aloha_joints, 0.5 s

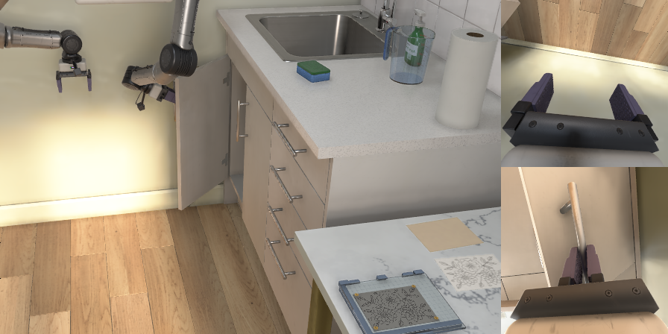R joints -24 -9 -24 85 -71 -100 124, 170 -176 462, -2 -87 -49, 100 -2 0, 12. L joints 12 48 -77 123 22 -79 76, 189 191 517, 0 0 -100, 0 100 0, 94. Torso joints 358. Base. Camera -2044 88 1408, 84 -22 -49, -23 -97 4
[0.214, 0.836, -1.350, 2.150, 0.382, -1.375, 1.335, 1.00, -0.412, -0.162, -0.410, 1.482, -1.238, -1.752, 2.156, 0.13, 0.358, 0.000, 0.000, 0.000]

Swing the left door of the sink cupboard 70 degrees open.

[0.214, 0.836, -1.350, 2.150, 0.383, -1.375, 1.335, 1.00, -0.125, -0.170, -0.534, 1.255, -1.067, -1.908, 2.198, 0.01, 0.357, 0.000, 0.000, 0.000]
